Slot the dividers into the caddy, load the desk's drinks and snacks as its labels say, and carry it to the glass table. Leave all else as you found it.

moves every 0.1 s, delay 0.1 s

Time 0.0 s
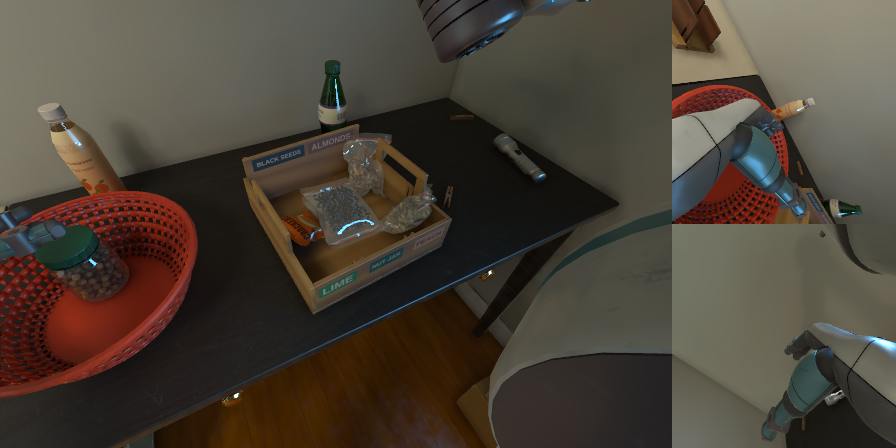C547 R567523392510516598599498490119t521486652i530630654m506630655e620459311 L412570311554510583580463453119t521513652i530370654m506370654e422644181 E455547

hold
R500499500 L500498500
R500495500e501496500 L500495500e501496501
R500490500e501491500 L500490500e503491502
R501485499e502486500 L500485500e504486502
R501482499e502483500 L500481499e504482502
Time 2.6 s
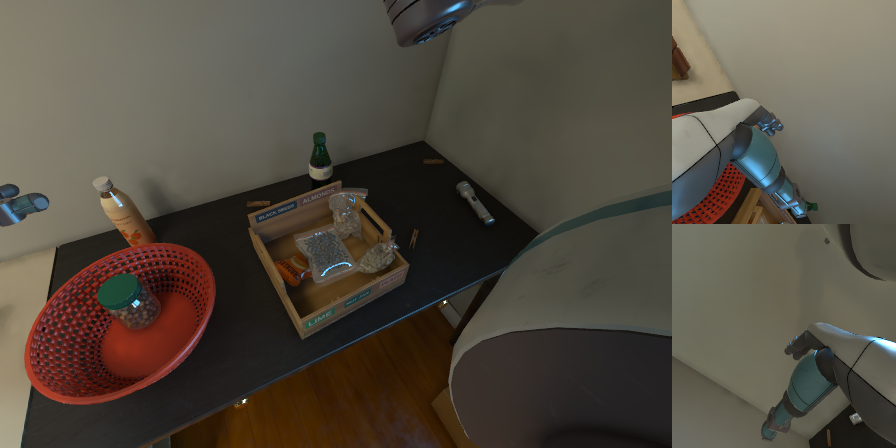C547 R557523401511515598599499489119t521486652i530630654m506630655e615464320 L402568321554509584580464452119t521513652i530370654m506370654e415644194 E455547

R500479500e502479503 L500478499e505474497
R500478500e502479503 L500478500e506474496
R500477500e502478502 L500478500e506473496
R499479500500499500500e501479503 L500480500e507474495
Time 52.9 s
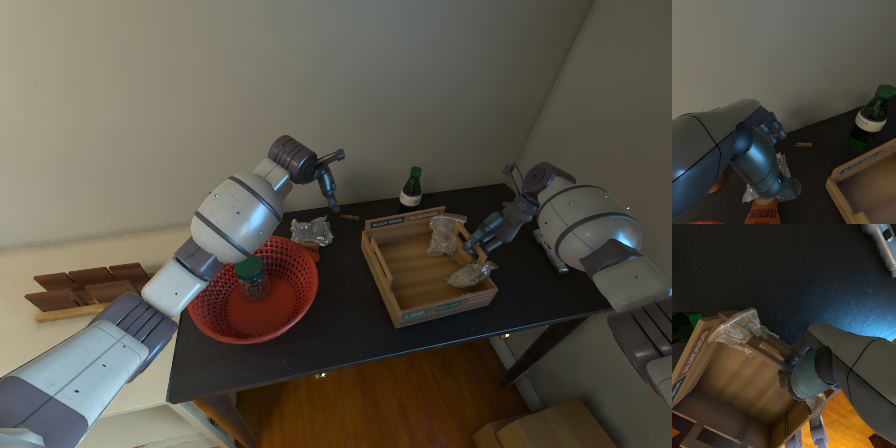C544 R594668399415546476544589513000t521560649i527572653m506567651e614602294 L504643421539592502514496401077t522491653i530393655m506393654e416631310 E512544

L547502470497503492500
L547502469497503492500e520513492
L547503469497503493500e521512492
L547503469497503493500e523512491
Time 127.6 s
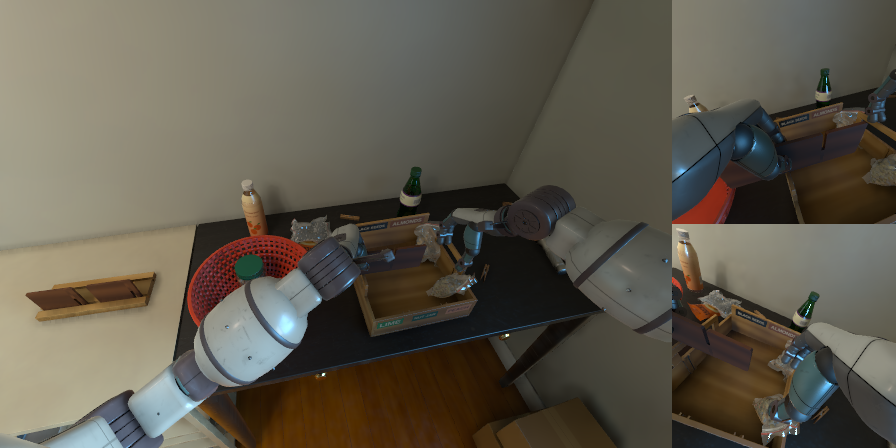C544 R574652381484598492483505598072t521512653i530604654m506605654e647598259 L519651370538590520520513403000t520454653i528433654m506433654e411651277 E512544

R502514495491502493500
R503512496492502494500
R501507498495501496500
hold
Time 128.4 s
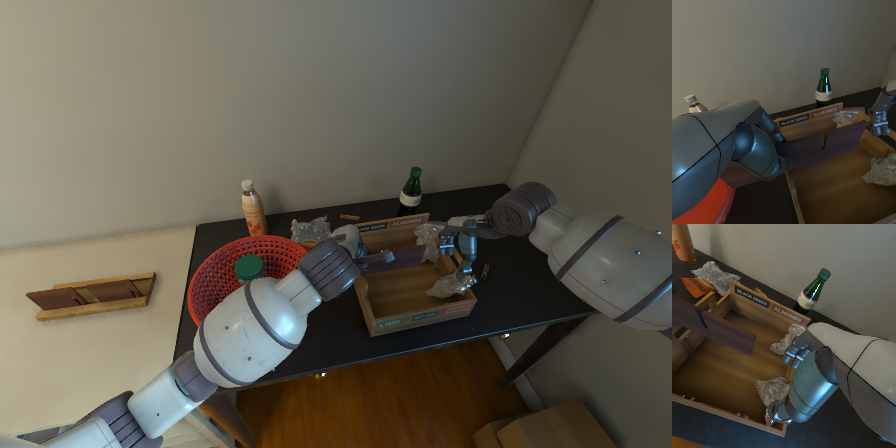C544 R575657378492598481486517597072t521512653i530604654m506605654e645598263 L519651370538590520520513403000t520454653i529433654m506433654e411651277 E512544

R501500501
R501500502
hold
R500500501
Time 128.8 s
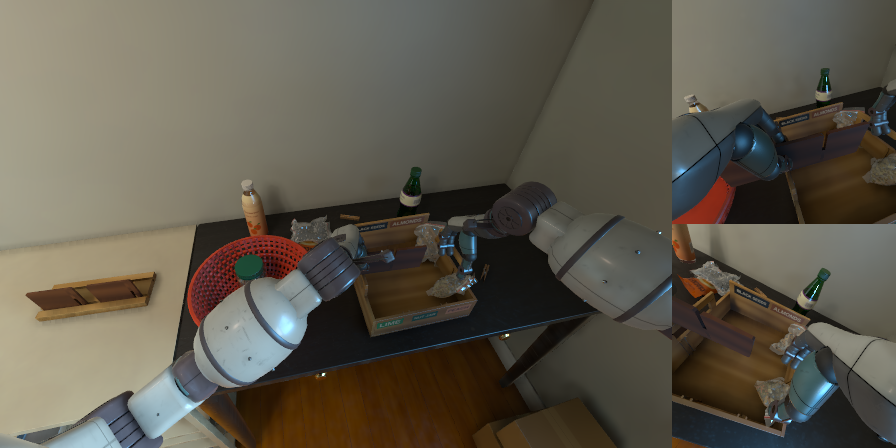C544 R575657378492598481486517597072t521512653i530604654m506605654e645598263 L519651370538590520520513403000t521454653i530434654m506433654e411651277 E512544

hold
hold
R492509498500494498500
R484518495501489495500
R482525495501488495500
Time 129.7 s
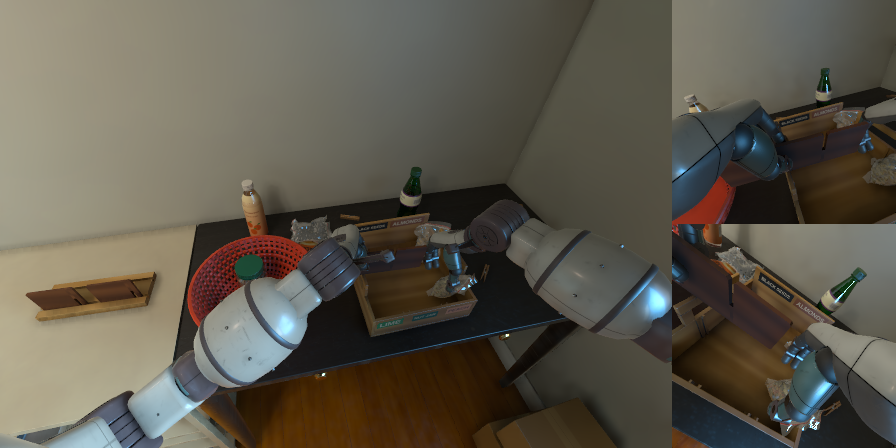C544 R569672376502598482473518594072t521512653i530604654m506605654e640604265 L519651370538590520520513403000t521454653i530434654m506433654e411651277 E512544

R501529501e496508498
R505525502
R509520503
R512514503
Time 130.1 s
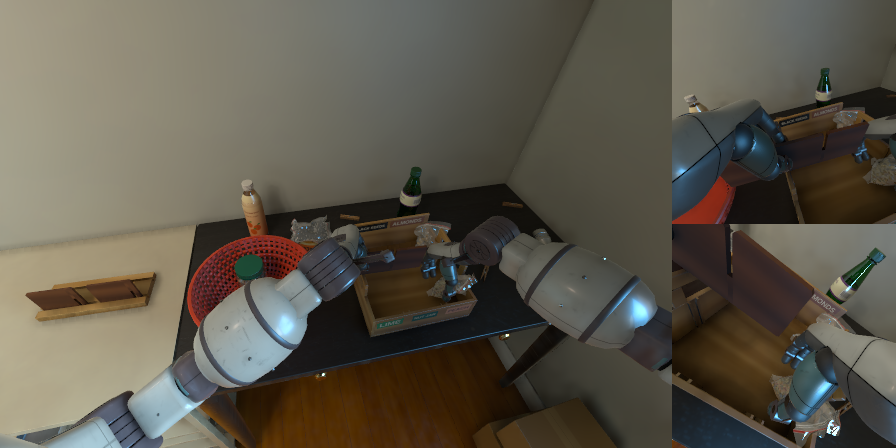C544 R571682377502598482473518594072t521512653i530604654m506605654e638607264 L519651370538590520520513403000t521454653i530434654m506433654e412651277 E512544

R513509503
R510504502 Lt501479492i499513495
hold
R501500501
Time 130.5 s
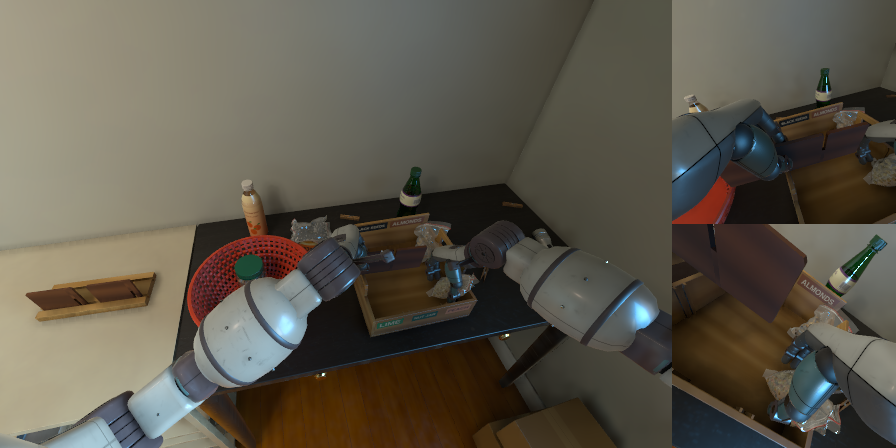C544 R574685378502598482473518595072t522511653i530604654m506605654e639607263 L519651370538590520520513403000t521454653i530433654m506433654e411651277 E512544

R500500501
hold
hold
hold
Rt499501500
Rt499501501
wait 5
Rt499500499
hold
hold
Lt502479492i499513494
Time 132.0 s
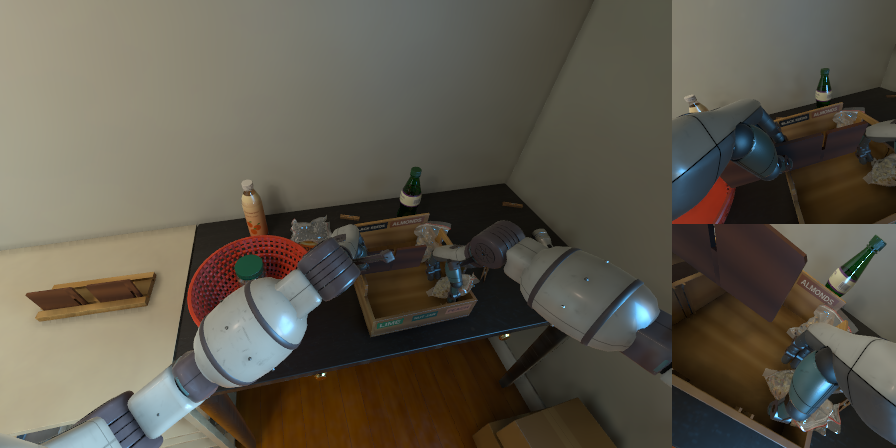C544 R574684378502598482473518595072t521512653i530604654m506605654e639607264 L519651370538590520520513403000t521454653i530433654m506433654e411651277 E512544

hold
hold
hold
hold
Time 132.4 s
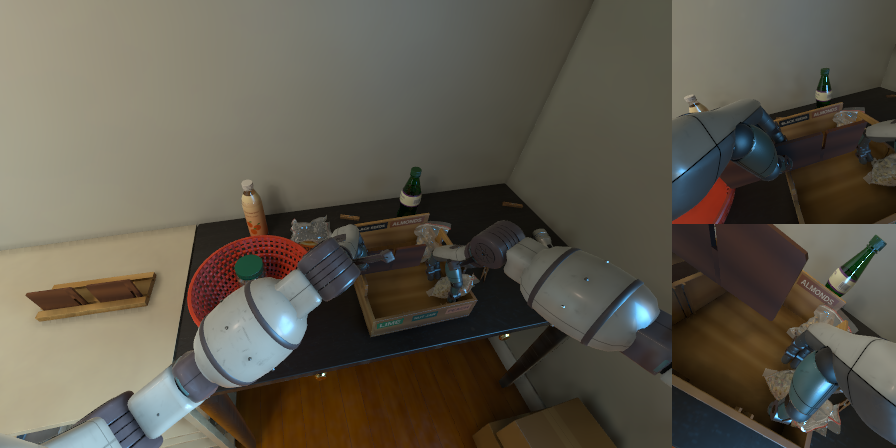C544 R574684378502598482473518595072t521512653i530604654m506605654e639607263 L519651370538590520520513403000t521454653i529433654m506433654e411651277 E512544

R501501501500499500500t500504500i500496500m500497500
R501501501500498500500t500507500i500493500m500494500
R501500501500497500500t500510500i500490500m500491500
R501500501501497500500t500512500i500489500m500489500
R502500501501497500500t500511500i500489500m500489500
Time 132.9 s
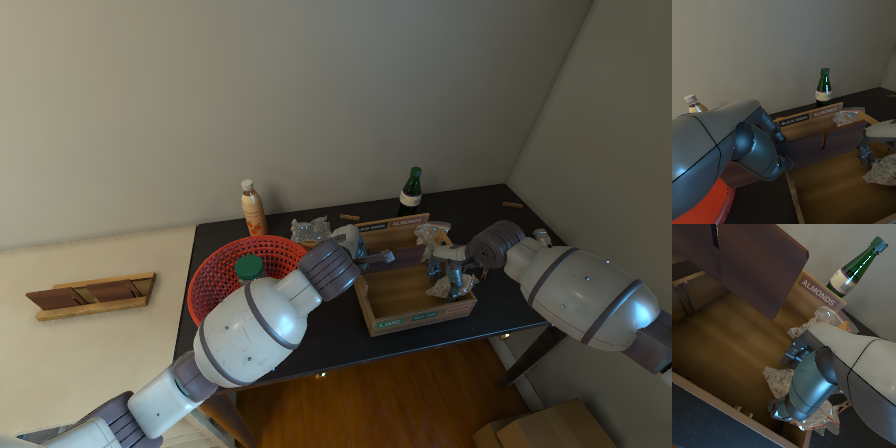C544 R574684378503598482470518594058t522517653i530596654m506597654e639606264 L519651370538590520520513403000t521454653i529433654m506433654e412651277 E512544

R502501501500497500500t499498500i500489500m500489500
R502501501500497499500i500489500m500489500
R502501501500498499500i500488500m500488500
Ri500488500m500487500
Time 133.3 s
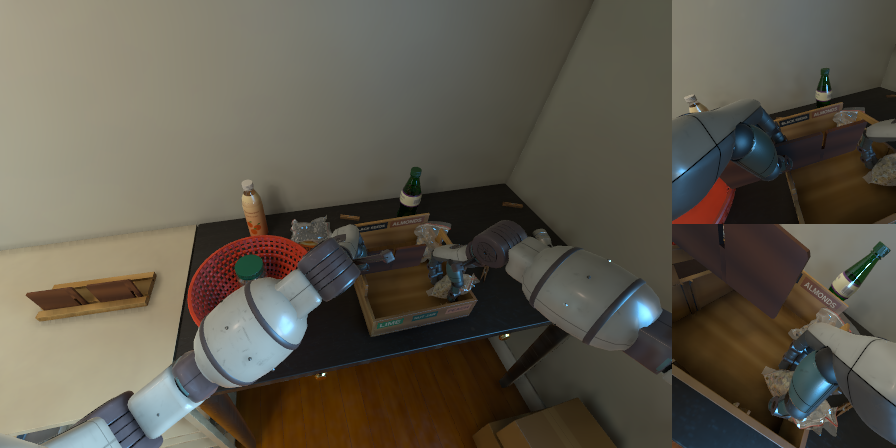C544 R575684378504599483467517593049t522515653i530583655m506586655e639606264 L519651370538590520520513403000t521454653i529433654m506433654e412651277 E512544

Rt499507500i500497499m500498499
R503501500t500516499i500494498m500496498
Rt500523497i500490496m500493496
Rt500522497
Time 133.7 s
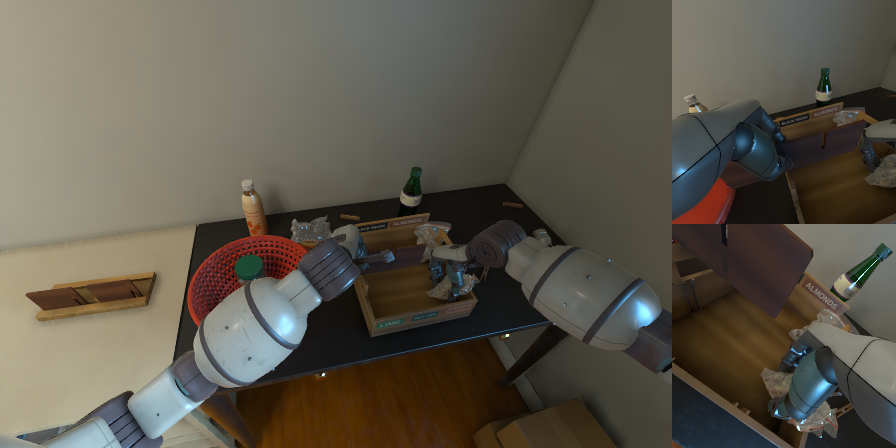C544 R575685378504599483466517593043t523518653i530580655m506584656e639606264 L519651370538590520520513403000t521453653i529433654m506433654e412651277 E512544

Rt499519497i499488497m500491497
Rt499517497
Ri500489497m500491497
Rt499516498
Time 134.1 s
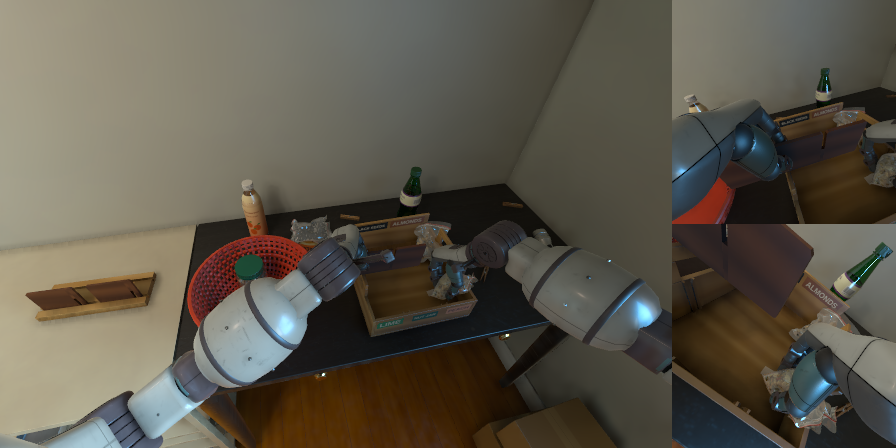C544 R575685378504598483466517593031t524527653i530575654m506581655e639606264 L519651370538590520520513403000t521453653i529433654m506433654e412651277 E512544

Ri500490497m500491498
R502500501500499500500t499515497i499489497 Lm500509495
R502499501t498516497m500490497
R501496501500501501500i500488497
R499491500501502501500t499516497m500490497
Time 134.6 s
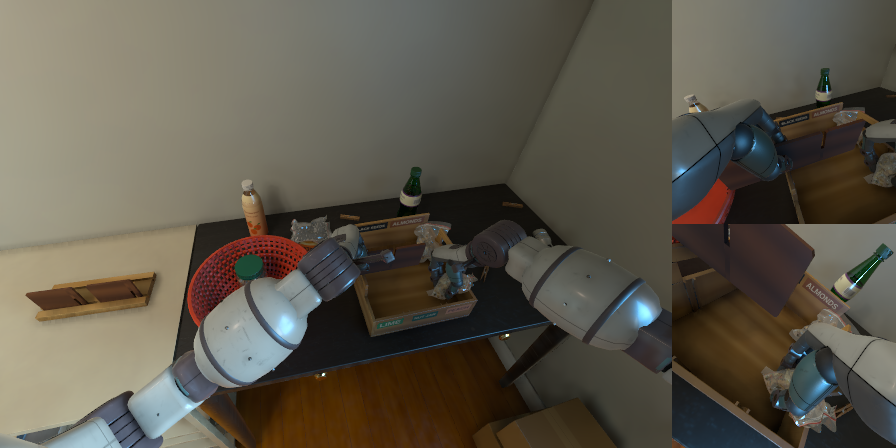C544 R575684378504599483466517593027t524529653i530574654m506578655e639606264 L519651370538590520520513403000t521454653i529433654m505433654e412651277 E512544

R498488500502502501500t499516497i500488497
R498487500502501501500t500516497i499488496m500491497
R497487500502501502500t500516497i499487496m500490497
R496486499503501502500
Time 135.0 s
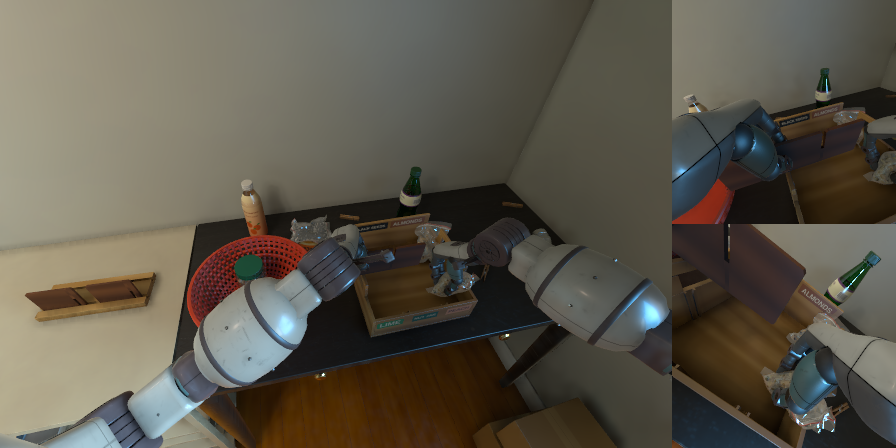C544 R574680378502599486468514594021t523532653i530572655m506576656e640605262 L519651370538590520520513403000t521454653i529433654m505434654e411651277 E512544

R497486498503501502500t500516496i500487496m500489496 Lm501507496
R499486498502501502500t501515496i500486496m500490497
R499485498502501503500t501515496m500491497
R500485498503501503500t500515496i499485495
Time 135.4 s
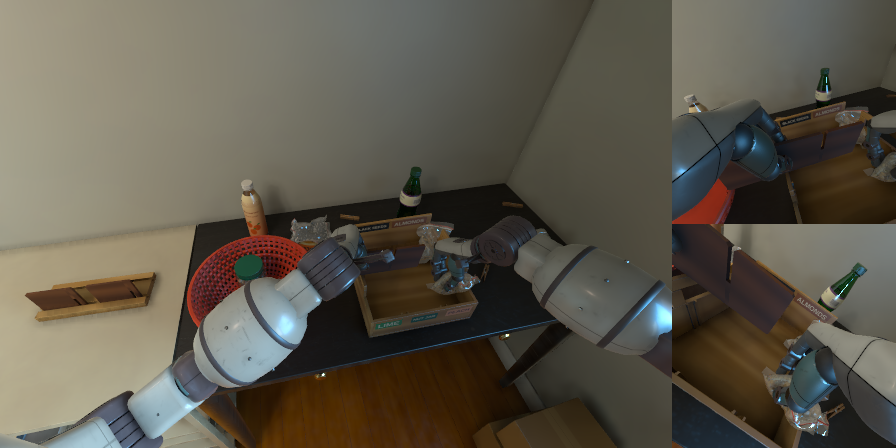C544 R573675377499599489469510595017t523534653i531571656m506572656e643604259 L519651370538590520520513403000t521453653i529433654m505433653e411651277 E512544

R500483498503500503500t500516496i499485495m501491496e508493493
R501484498502500503500e507492494
R501488499e505495497
Rt500517496i499484494m500490496e502498498
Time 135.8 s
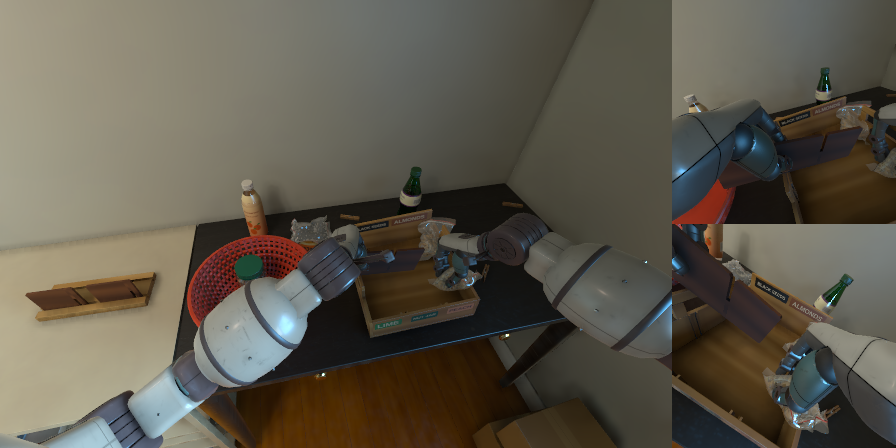C544 R573670377495600493469505595017t523534653i531571656m506573656e645602257 L519652370538590520520513403000t521453653i529433654m505433653e411651277 E512544

R500498500500500500500
hold
hold
Rm501491496
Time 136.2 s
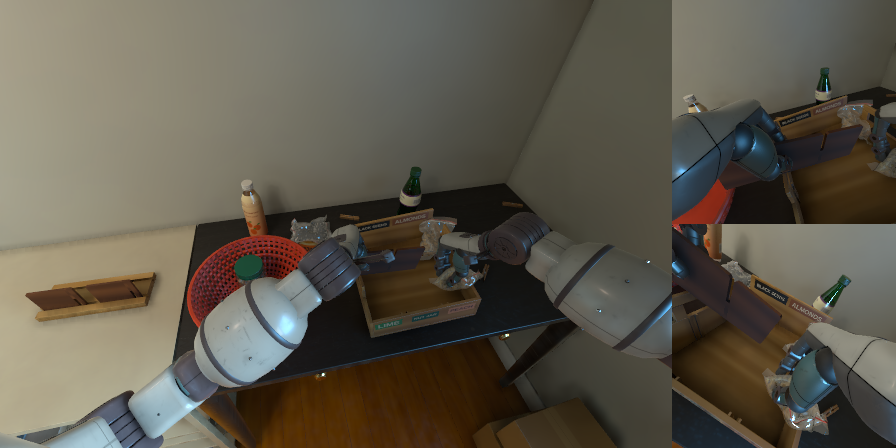C544 R573670377495600493470506595016t523534653i531570656m506571656e645602257 L519652370538590520520513403000t521453653i529433654m505433653e411651277 E512544

hold
hold
Rt500518495
hold
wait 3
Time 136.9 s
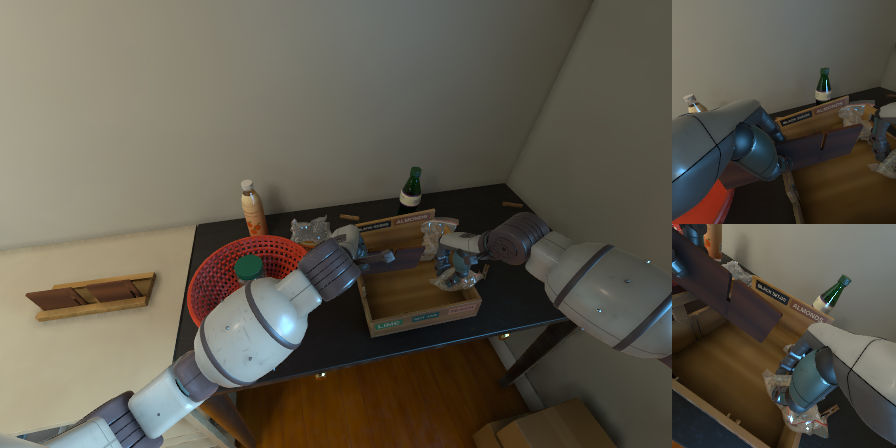C544 R573670377495600493470506595016t523534653i531570656m506570656e645602257 L519652370538590520520513403000t521453653i529433654m505433653e411651277 E512544

hold
hold
hold
hold
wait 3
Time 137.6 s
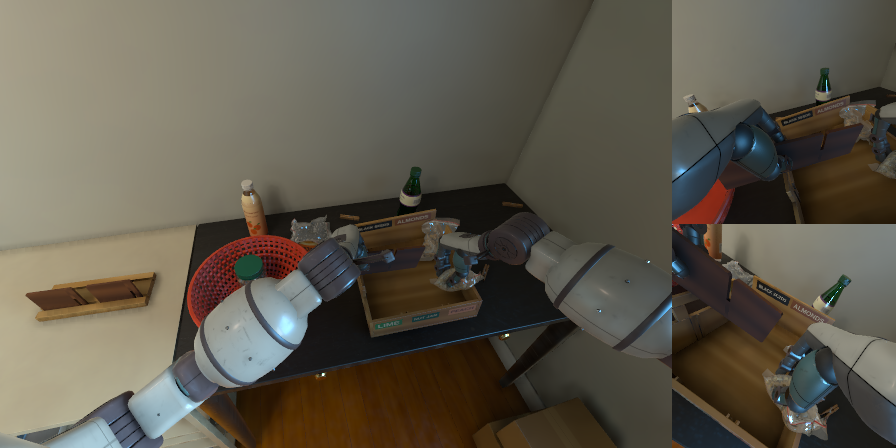C544 R573670377495600493470506595016t523533653i531570656m506570655e645602257 L519652370538590520520513403000t521453653i529433654m505433653e411651277 E512544

hold
hold
hold
R501502499498499499500
R502505498497498498500
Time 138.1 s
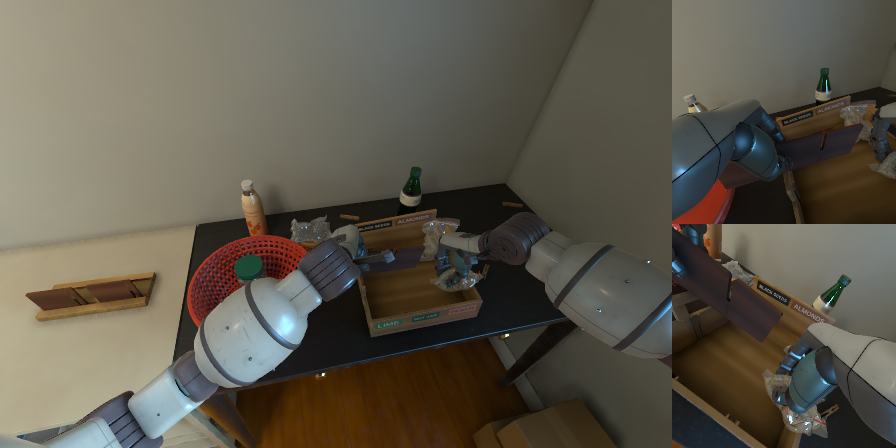C544 R573670377496600492469507595016t523533653i531570656m506570655e645602257 L519652370538590520520513403000t521453653i529433654m505433653e411651277 E512544

R503508497496497498500
R503507497495497498500
R503507497495498498500
R504507497495498498500
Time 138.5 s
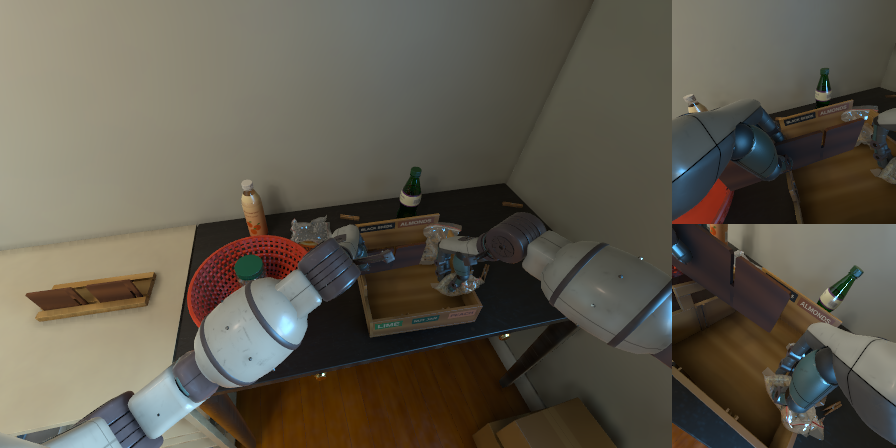C544 R575674375500599486467513593016t523534653i531570656m506570655e644602259 L519652370538590520520513403000t522453653i529433654m505433653e411651277 E512544

R504507497495497497500
R504506498495497497500
R504505497495497497500
R504505496495496497500 Lt499479492i500515494m501507497
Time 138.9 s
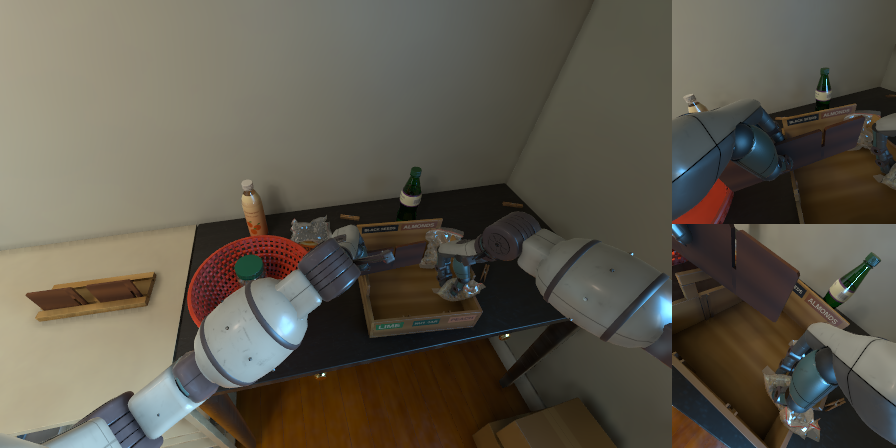C544 R576677374504598479464521591015t523534653i531570656m506570655e642602262 L519652370538590520520513403000t522453653i529433654m505433653e411651276 E512544

R504505494495494497500
R504506493494492497500
R505506492494491497500
R505506492493491497500
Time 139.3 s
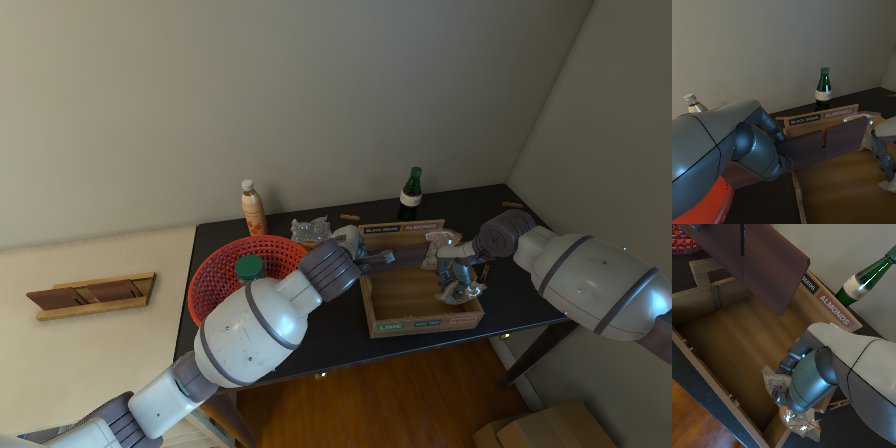C544 R578679372511596473456529585015t524534653i531570656m506569655e641601265 L519652370538590520520513403000t522453653i531433654m506432654e412651277 E512544

R505506491493491497500t499518496e498495509
R504505492494491497500e498495509
R504504494495494498500e499497505
R503504495497497499500m500492497e499500502
